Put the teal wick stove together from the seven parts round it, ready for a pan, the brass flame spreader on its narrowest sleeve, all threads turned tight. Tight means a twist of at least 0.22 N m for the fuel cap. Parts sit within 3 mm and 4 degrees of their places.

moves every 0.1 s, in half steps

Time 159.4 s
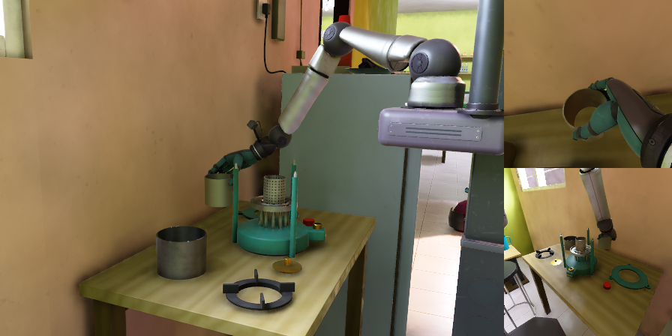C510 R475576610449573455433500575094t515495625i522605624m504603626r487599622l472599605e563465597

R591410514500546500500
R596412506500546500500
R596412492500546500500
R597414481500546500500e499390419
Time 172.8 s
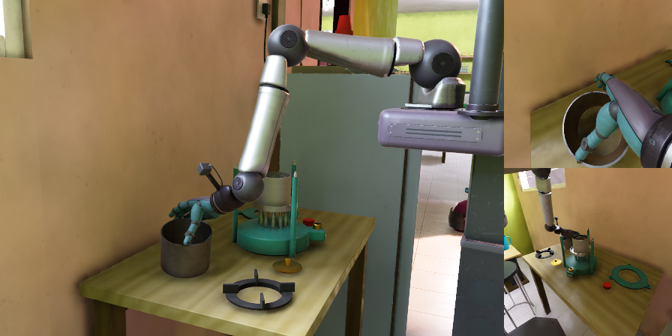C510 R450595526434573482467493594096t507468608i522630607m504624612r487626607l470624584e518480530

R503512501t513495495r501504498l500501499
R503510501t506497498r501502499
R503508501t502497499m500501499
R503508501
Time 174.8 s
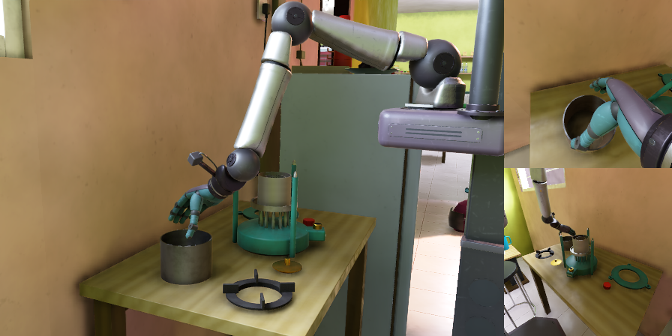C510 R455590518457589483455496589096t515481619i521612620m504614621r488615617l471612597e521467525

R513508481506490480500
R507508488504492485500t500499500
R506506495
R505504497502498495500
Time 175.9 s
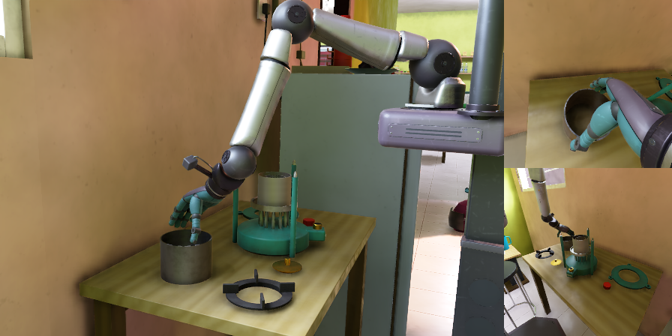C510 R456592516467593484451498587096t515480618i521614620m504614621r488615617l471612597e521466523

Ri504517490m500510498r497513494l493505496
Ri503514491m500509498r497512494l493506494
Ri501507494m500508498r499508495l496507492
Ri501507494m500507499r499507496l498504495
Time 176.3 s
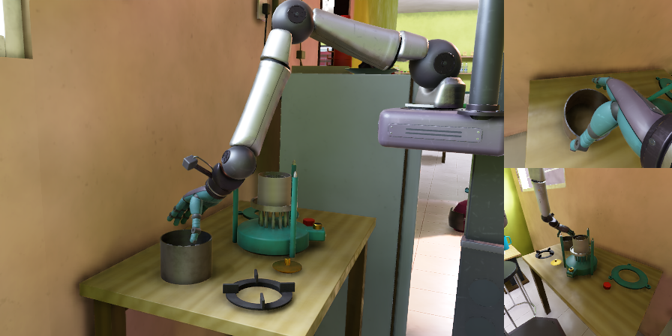C510 R456592516467593484451498587096t515479618i524628612m504625619r485629610l464618591e521466523

Ri501507494m500506499l498505495
Ri501507494m500506498r500503498l498504495
Rm500506497l498504494
Rm500506497r500501500l500501498
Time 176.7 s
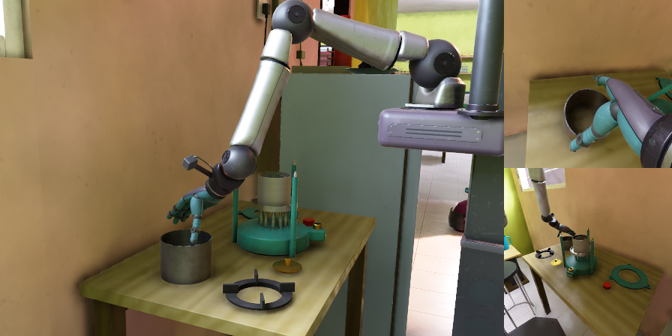C510 R456592516467593484451498587096t515479618i525633608m504634616r484634607l462623585e521466523

hold
hold
Rt501503503i501506494m501509494r498509491
Rt500511505m501509493
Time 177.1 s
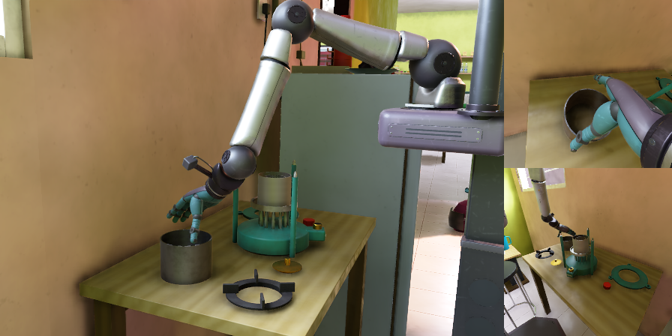C510 R456592516467593484451498587096t515480619i525635606m504640613r484637605l462623585e521466523

Ri501506494m501509494
Rt500507503i501506493m500505496
Ri501506493r500501499
Ri501505494
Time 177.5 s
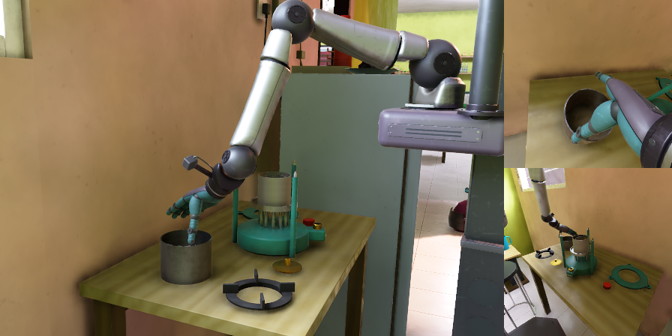C510 R456592516467593484451498587096t515490624i526642600m504649606r482644598l462623585e521466523

hold
Ri500501498
hold
Ri500499501
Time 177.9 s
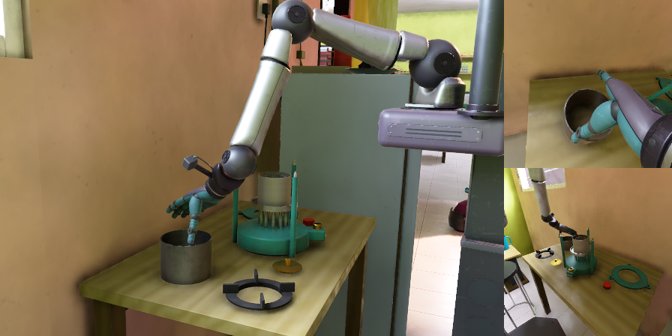C510 R456592516467593484451498587096t515490624i527644596m504649606r482645598l462623585e521466523

Ri500499501
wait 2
Rt500489496i499494507m500488510r502489510
Rt501481492
Rt502481491m500489508
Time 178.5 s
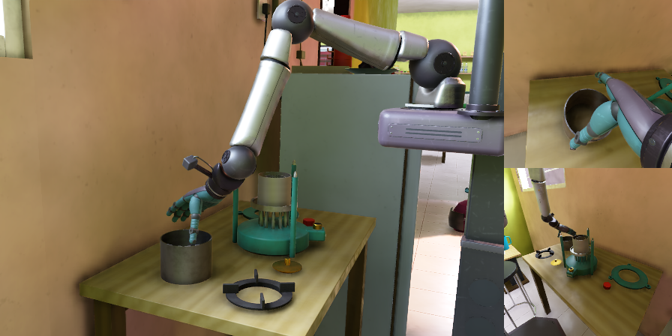C510 R456592516467593484451498587096t516477619i526638603m504639615r484635607l462623585e521466523

Rm500494503
Rm500497501r500499501
hold
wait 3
R500512504504500503500
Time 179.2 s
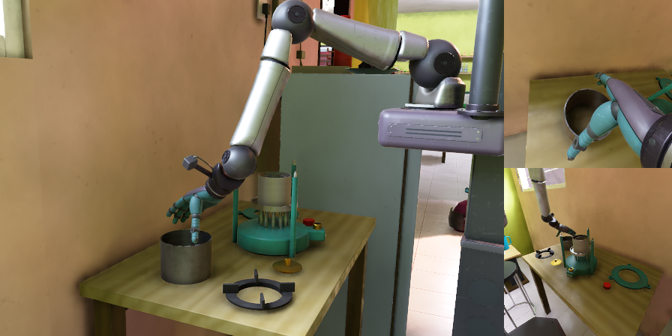C510 R456592516466593484451498587096t517469614i526637604m504635617r484634608l462623585e521466523

R497524508507500506500
R498532510509500505500
R501528506
R502522504
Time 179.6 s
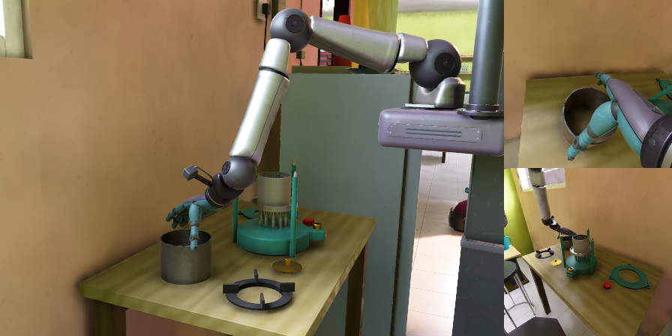C510 R455597517465593487451493587096t517469614i526637604m504635617r484634608l462623585e520471521

R503518501
R502512499
R502508499
hold
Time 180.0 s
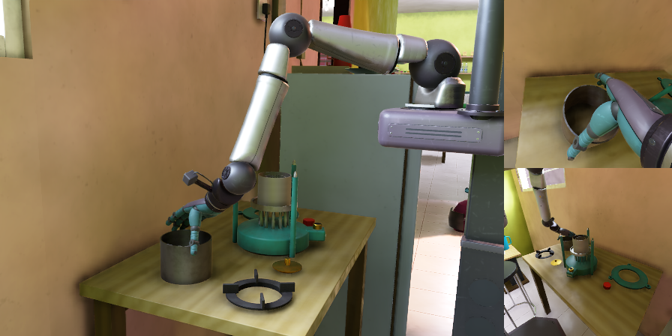C510 R455599517465593488451493587096t517469614i526637604m504635617r484634608l462623585e519474521

R503500501
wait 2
Rt498509505m500484507r502485510
Rt498519509m499481509r503482511
Rt496525509m499480508r501482510
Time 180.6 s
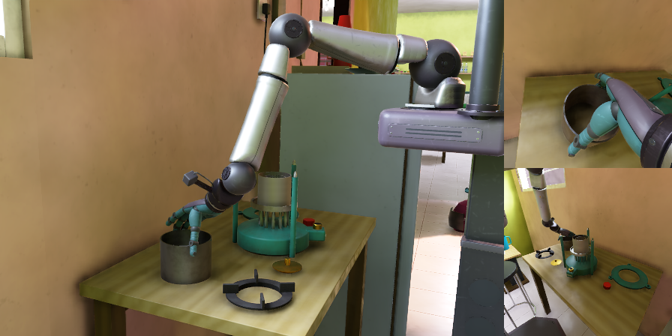C510 R455599517464593488451493587096t516475618i526637604m504623622r486623615l462623585e519474521

Rt493527507m499480506r501481508
Rt489526505m499480505r501481507
Rt490525506r502481507
Rt503525509m500482505r502481507
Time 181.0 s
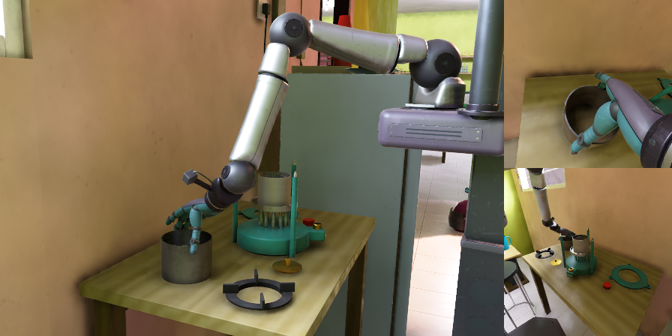C510 R455599517465593488451493587096t513477616i526637604m502620624r485619617l462623585e519474521

Rt501525509r503481507
Rt501525509m500483504
hold
hold
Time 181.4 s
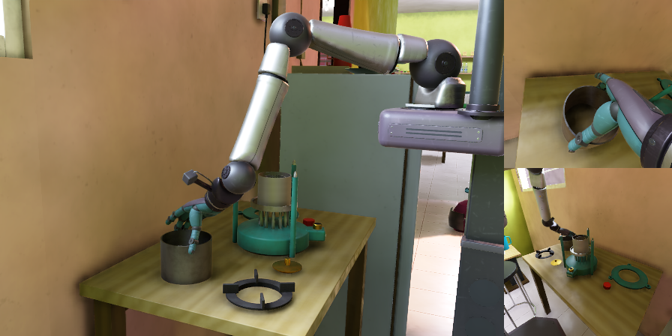C510 R455599517465593488451493587096t519478617i526637604m502619624r485617618l462623585e519474521

R504500500
R504498500
R504496500
R503494501
R503492501
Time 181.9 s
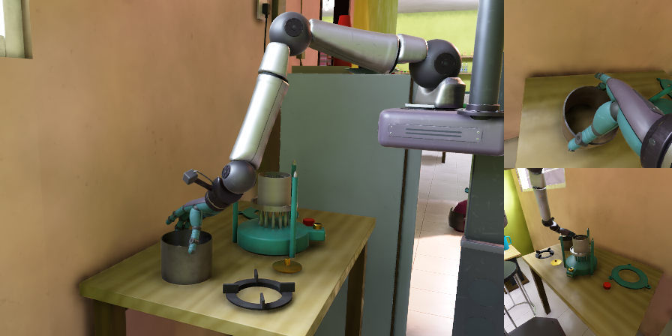C510 R455599517465593488451493587096t519478617i526637604m502618624r485616618l462623585e519473521

R503490501
hold
hold
R503496501
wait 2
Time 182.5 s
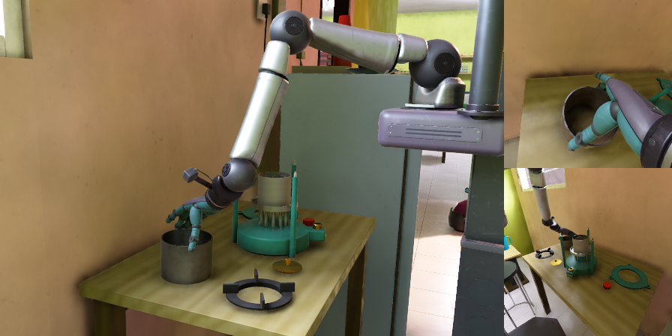C510 R455598517465593487451493587096t519479617i526637604m502617624r485616619l462623585e519473521

hold
R503500501t511516506m501489503r502490504
R503502501t504505502m500496501r501496502
Rt497499499i500501499m500502499r500502499
Rt494497498i500503497m500504498r500505497
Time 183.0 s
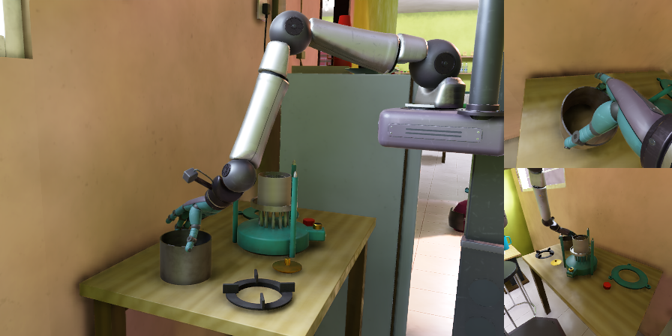C510 R455598517465593487451493587096t525479617i526638604m502617624r485615619l462623585e519473521

Rt494494495i500505494m500506496r500505497
Rt495490492i498497501m501512487r501511491l503501499
R502494499t497489493i497491507m502511489r502507493l505501499
R502488499t500492493i496488509m502504493l506501499
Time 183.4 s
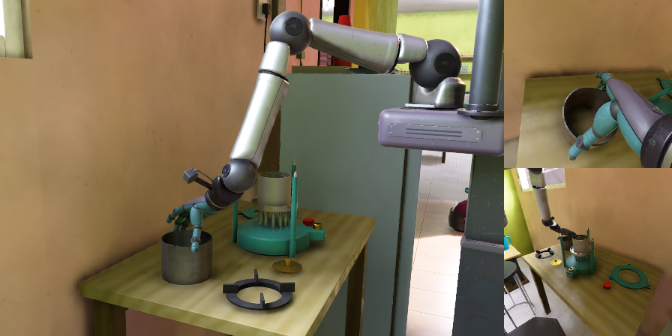C510 R455598517465593488451493587096t516469611i524636604m503628614r486625611l465624584e519473521

R502478499t499499499i497491507m501498499r501501497l505499502
R503470501t499502502i498494504r501501498l503499502
R503464501i499496502l502497504
R503462501m500499500
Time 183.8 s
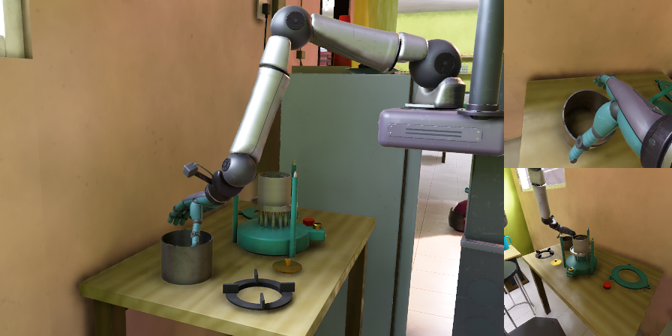C510 R455594517464593488451493587096t515468611i521626611m504626613r487626609l470623586e520469521

R503464501
R504470500
R503478501
Rr500499500
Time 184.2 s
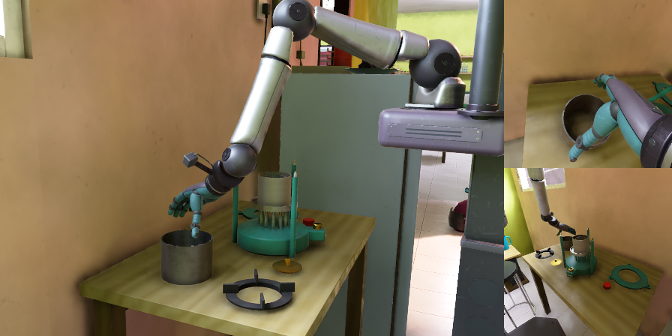C510 R455589517464593488451493587096t515469611i521625611m504626613r488626608l470621588e521465522

hold
hold
R500490504499498503500t500503503i500495505m500494505r500495504l502494506
R497482508495494504500t500509507i500489509m500488509r500490508l502489510
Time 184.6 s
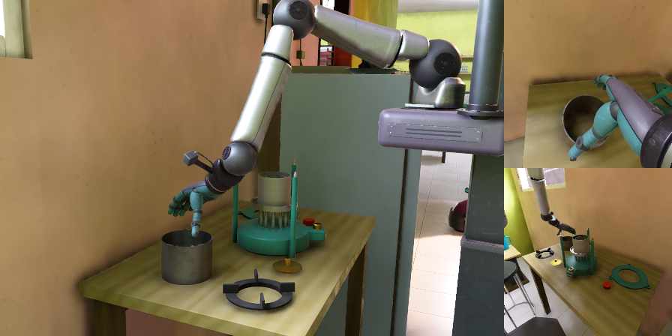C510 R455588517464592487451493587096t515471613i521623614m504623615r488623611l471618591e521464522

R493478514493490508500t500511507i500487509m500487509r500489508l501489510
R490480520489486510500t500509505i500484509m500487508r500489508l500489509
R489486523487484510500i500485506m500487504r500489506l500490507
R488490526485482511500t500503501i500486504m500487502r500488504l500488507
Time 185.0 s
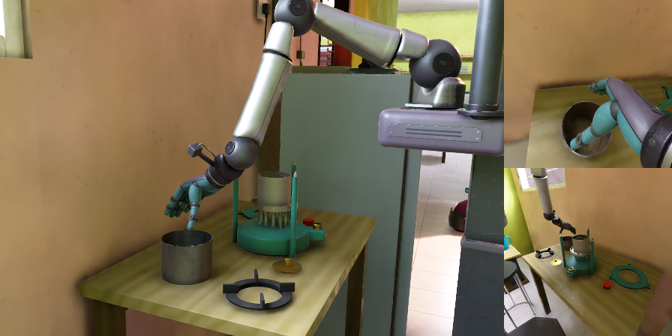C510 R453585520461589479444495583096t515481620i521603625m504605625r488609621l472604602e522462527

R488492526485482511500t500505503i500490502m500488501r500488502
R488494526484482512500t500507504i500487501m500487501r500487501l500492504
R486496527484482514500t500511504i500488500m500487500r500488500l501493503
R486498527484482514500t500513503i500490500m500488500r500488500l501492503
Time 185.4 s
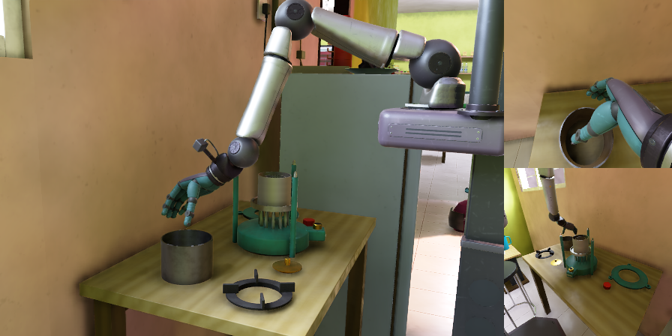C510 R450584524458584467436498577083t515491624i521588626m504589625r488592622l472593608e523463539

R486500527486482513500t500511502i500490500m500488500r500489500l500489502
R486502527486482513500t500513500i500489500m500488500r500488500l500488501
R485506525485484511500t500511500i500489500m500488500r500488500l500488500
R487512524485484511500t500509500i500489500m500490500r500488500l500489500
